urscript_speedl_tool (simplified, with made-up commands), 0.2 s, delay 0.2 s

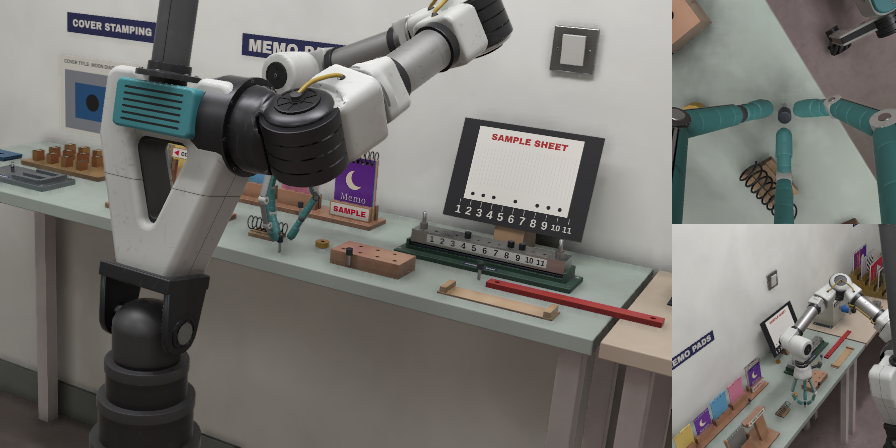R -68 491 1647, 0 100 0, -100 0 6, 21, tips 0 -18 200, 14 8 199, -14 8 199. Base. Camera 530, 2 27 96, 100 -7 0

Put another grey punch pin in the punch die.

speedl(in_tool([0.002, 0.003, -0.001, 0.00, 0.00, 0.00]), a=5)
rq_move(241)
set_thumb([0.000, 0.000, -0.005])
set_index([-0.004, -0.008, -0.006])
set_middle([0.008, -0.003, -0.003])
set_base([0.000, 0.000, 0.00])
